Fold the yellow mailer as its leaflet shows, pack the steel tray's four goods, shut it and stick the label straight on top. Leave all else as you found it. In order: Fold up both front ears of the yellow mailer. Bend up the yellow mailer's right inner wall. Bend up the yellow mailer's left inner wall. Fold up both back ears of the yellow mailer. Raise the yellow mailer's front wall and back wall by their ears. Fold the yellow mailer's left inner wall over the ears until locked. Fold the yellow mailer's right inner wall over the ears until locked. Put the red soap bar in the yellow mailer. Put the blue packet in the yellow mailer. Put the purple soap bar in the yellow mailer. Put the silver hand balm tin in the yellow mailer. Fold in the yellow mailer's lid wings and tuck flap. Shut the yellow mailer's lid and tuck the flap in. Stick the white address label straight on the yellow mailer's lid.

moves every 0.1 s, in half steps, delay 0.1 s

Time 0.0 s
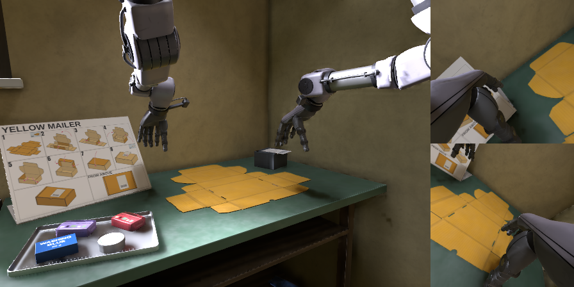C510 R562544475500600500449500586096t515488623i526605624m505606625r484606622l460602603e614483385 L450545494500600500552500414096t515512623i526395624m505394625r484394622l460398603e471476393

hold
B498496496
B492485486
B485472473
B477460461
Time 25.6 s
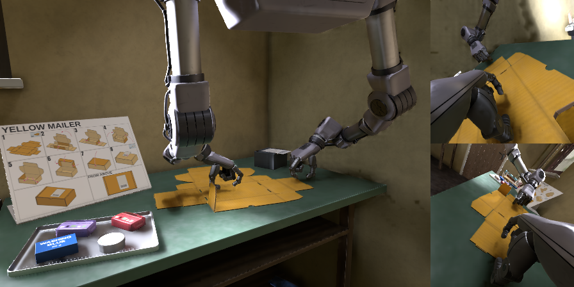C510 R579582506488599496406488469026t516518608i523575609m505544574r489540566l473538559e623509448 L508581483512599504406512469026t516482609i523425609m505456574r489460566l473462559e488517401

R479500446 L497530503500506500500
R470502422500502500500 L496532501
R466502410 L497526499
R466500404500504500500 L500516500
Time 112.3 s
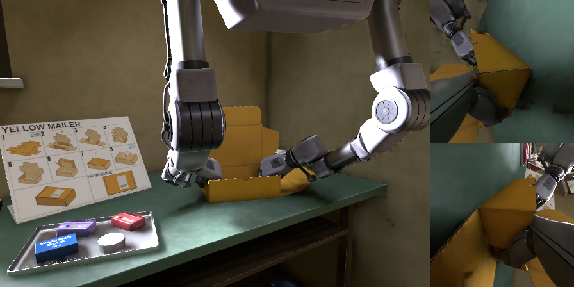C510 R546582496491566574401505484000t511538624i521550625m505550624r489550621l472548609e601513401 L490580484474567570404489475009t514464623i522439625m505440625r488442621l470442609e493515374

L504518501t502487495i500506498
L504520499t502489496m500502499
L504522499t502490497i500504499m500501500
L504524499t502491498
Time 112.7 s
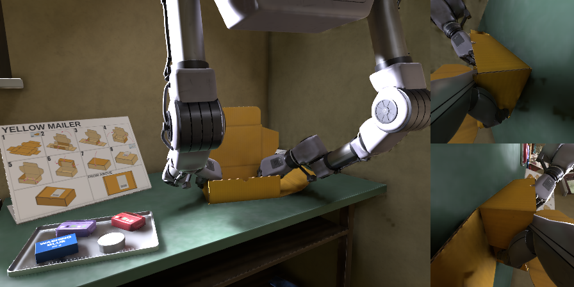C510 R546582496491566574401505484000t511538624i521550625m505550624r489550621l472548609e601512401 L490580484475567570404490475011t513465623i522439625m505440624r488442621l470442609e493515374

L504524499t502492498i500503499
L502524499t502493498m500501500
L502526499r500501500
L503526501i500503500
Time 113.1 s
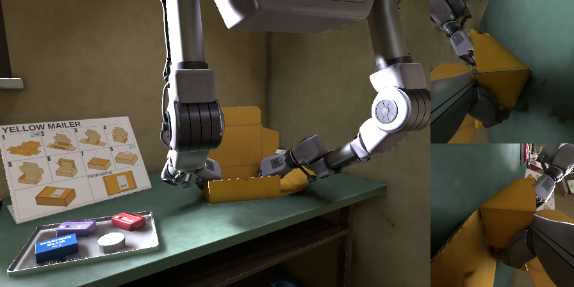C510 R546582496491566574401505484000t511538624i521550625m505550624r489550621l472548609e601512401 L490581483475569568404490475012t513466624i522438625m505439625r488442621l470442609e492515375

L503528501t502494499
L504530501
L504532499
L504534499i500503499
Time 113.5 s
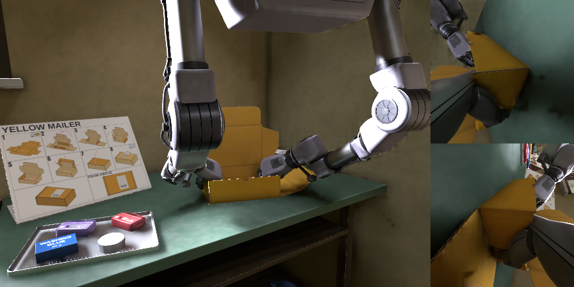C510 R546582496491566574401506484000t511538624i521550625m505550624r489550621l472548609e601513401 L490581484474568569404486477013t514466624i522437626m505439625r488443621l470442609e492515375

L504536499
L504538499
hold
hold
R500516500512496504500
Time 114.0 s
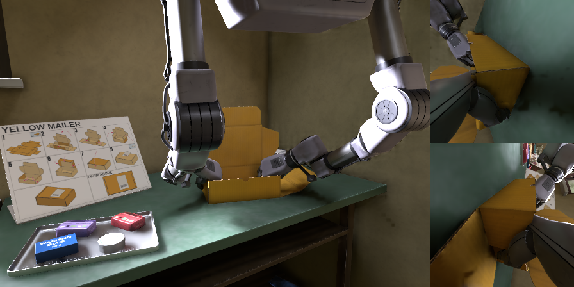C510 R546582496492566574401506484000t511538624i521550625m505550624r489550621l472548609e601513401 L490581484474567569404486477013t515466624i522437625m505439625r488443621l470442609e492515375

R501518502518496504500
R503520501516496503500
hold
hold
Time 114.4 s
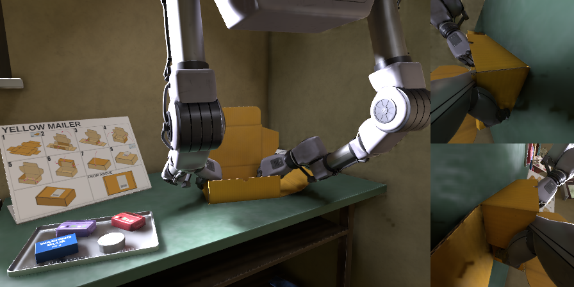C510 R546581497491560579402508482000t516540624i521552626m505551624r489550621l472548609e600512400 L490581484473567569404486476012t515465624i522437625m505439625r488442621l470442609e493515375

hold
hold
hold
L506540498
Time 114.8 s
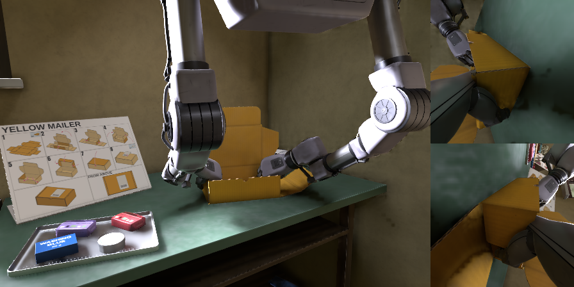C510 R546581497493560580402509484000t517540624i521552626m505552624r489551621l472548609e599512399 L490581484473567569404486476012t515465624i522437625m505439625r488442622l470442609e493515375

L506542498
L506544498
L506546498
hold
hold
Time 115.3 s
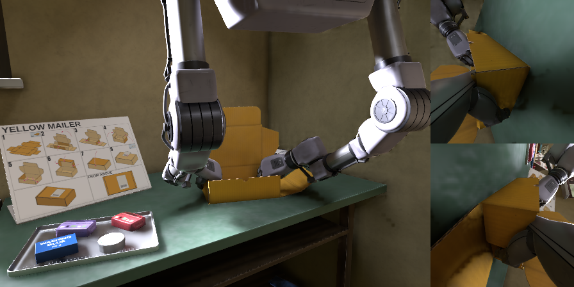C510 R546581497493560580402509484000t517540624i521552626m505552624r489551621l472548609e599512399 L490580484473566570404486476012t515465624i522437625m505439625r488442622l470442609e493515375

hold
L505548496
L505550496
hold
R504498505500500500500 L504500505500500500500
hold
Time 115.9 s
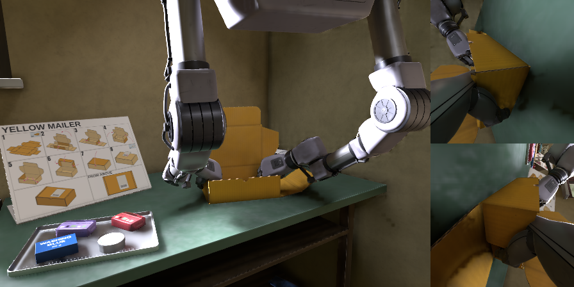C510 R547581497493560580402510484000t517540624i521552626m505552624r489551621l472548609e599512399 L490580484472566569404485476011t515465624i522437625m505439625r488442622l470442609e493515375

R497502503 L505502509
Lt501499500i500504499
hold
hold
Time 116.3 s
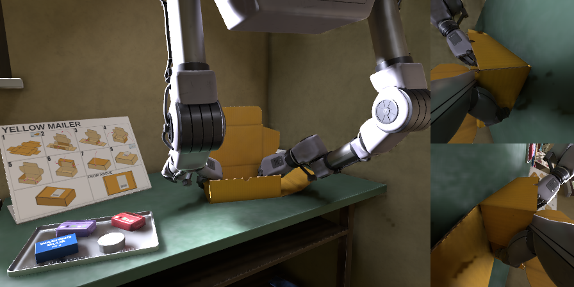C510 R547581498494561579402510485000t516540624i521552626m505552624r489551621l472548609e600513400 L490580485473568568404486476011t516464624i522437625m505439625r488442622l470442609e492516375

Lt500497499
hold
R498504501t505536479i498477488m500492495r500496498 L500504500506500500500t500490496i499507498m500503498r500503499
R498508501t506537478i498476488 L502502499509500497500t502477490i499514495m500507497r500504498
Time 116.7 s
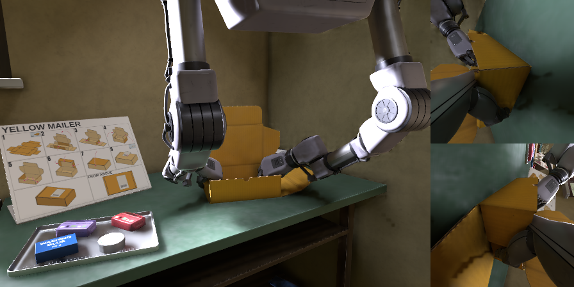C510 R547580498493561579402509484000t516540624i521552626m505552624r489550621l472548609e600512399 L491580485473567569404487476010t516464624i522438625m505439625r488442622l470442609e493515375

R497510499l500498499 L502500499509498497500t504464480i498520491m500511495r500506498
Rt505537478i498475487l500498499 L499502498508498497500m500509496
R500510500m500491495l499499500 L499502496t504464480i499516493m500508497l500501500
L496500495i499515494r500506498
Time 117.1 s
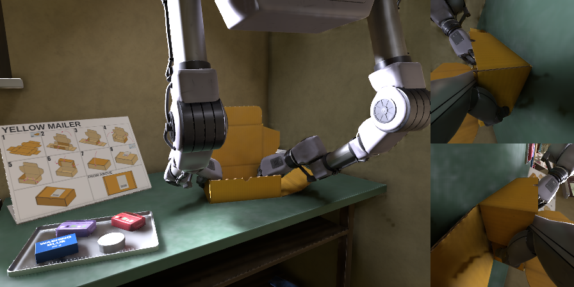C510 R547581498493561579402509484000t516541623i521553626m505552624r489550621l472548609e600512399 L490580485473566570404489473004t516461623i521443623m505443624r488443621l470442609e493515375

L494500496
Ri498474486l500498499 Lt504466480m500509496
Li499516493r501507497
L497500497508504499500
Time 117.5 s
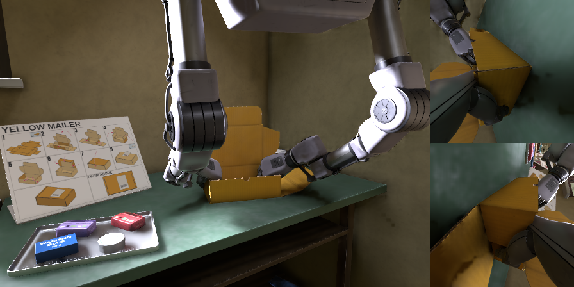C510 R547581498493561579402509484000t516541623i521552626m505552624r489550621l472548609e600512400 L490580485472566570404489473003t516460623i521442624m505442624r488443622l470443609e493515374

hold
hold
Rl499499500 L499504498
L503508497t502472486i499513495m500507497
L504514499t500479490i499508497m500505498r500506498
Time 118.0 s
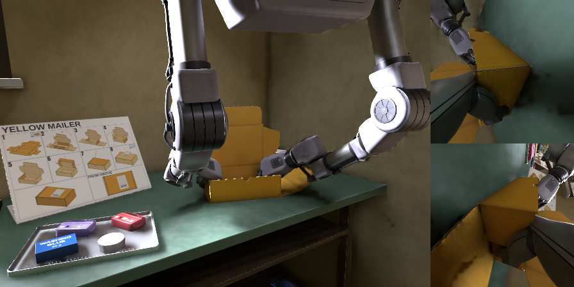C510 R547581498493561579402509484000t516541623i521552626m505552624r489550621l472548609e600512400 L490580485472566570404489473003t516461623i521442624m505442624r488443622l470443609e493515374

L506518498t500483493i500506498m500503499r500505498
Rt506537478m500492496r500497499l499498499 L506522498t502485494r500502499
L504522499t502487495i500504498m500502499
L503524497t502488496i500503499m500501500r500501500
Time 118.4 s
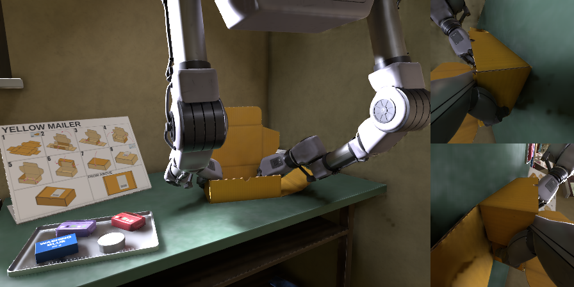C510 R546581498493561579402509484000t516541623i521552626m505551624r489550621l472548609e600512400 L490580485472566570404488473005t515462623i521443624m505443624r488444621l470443609e494515375

Ri498474486l499499500 L503526497t501489497
L503530497t500490497i500502500
L505532496
L505534496t500491497m500501500
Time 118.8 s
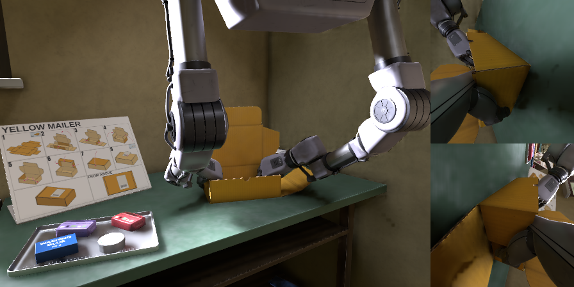C510 R547581498493561579402509484000t517541623i521552626m505552624r489550621l472548609e600512400 L490580485472565571404487474006t516463624i521442624m505442624r488444621l470443609e493515375

L505536496
L504538494
L504540494t500491497i500502499m500500499
hold
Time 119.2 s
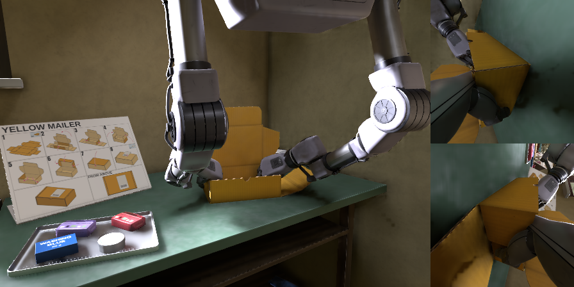C510 R547581498493561579402509484000t517541623i521552626m505552624r489550621l472548609e600512400 L490580486472564572404487475006t516463623i521442624m505442625r488444621l470443609e494515375

L504540494
Lt500492497
Rl499498499
Rl499498499
Rl499499500
Rl499499500
R501510497
R501512497i498473486l499498499
Rt505537478i498475487m500491495r500496498
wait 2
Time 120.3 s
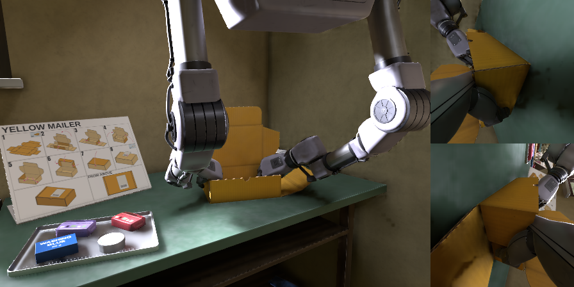C510 R547581498493561579402509484000t516541623i521552626m505552624r489550621l472548609e600512400 L490580486472564572404487474006t516463623i521442624m505442624r488444621l470443609e494515375

Rl500499500 Lt500494498i500501500
Lt500495499i500500501m500500501
Lt500496499i500499500m500499501
L504542494t500497499
L506544494
hold
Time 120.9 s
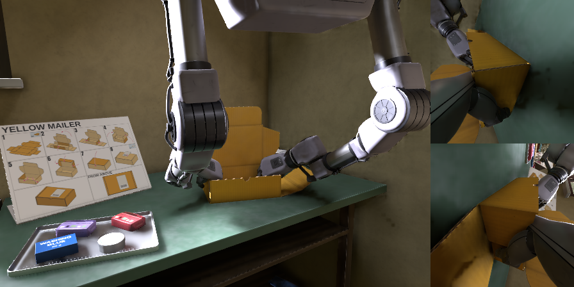C510 R547581498493561579402509484000t516541623i521552626m505552624r489550621l472548609e600512400 L490580486472564572404487475009t516464623i522440624m505441625r488444621l470443609e494515375

L507546491t500497500
hold
R501512497 Li500500501
Lt500497499
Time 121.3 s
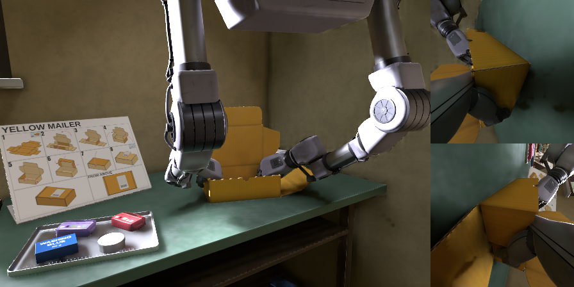C510 R547581498494561579402509485000t516541623i521552626m505551624r489550621l472548609e600512400 L490580487473563572404487476009t516465624i522440624m505441625r488444621l470443609e493515376

R501512497
hold
hold
Lt500498500
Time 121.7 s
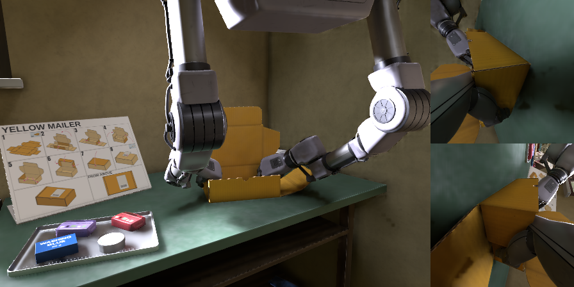C510 R546581498494561579402509485000t516541623i521552626m505551624r489550621l472548609e599512400 L490580487473563573404487476009t516465624i522440625m505441625r488444622l470443609e493515376

L510550481
L515560478
L518568472
L519572470
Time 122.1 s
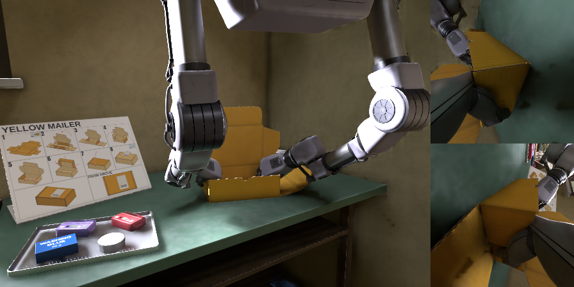C510 R546581498494561579402509485000t516541623i521553626m505551624r489550621l472548609e599512400 L490580488473562574404487476010t515465624i522440625m505441625r488444622l470443609e493515377

R502502495500500500500 L502502495498500501500
hold
Lt500497500i500502499m500501500r500501500l500501500
hold
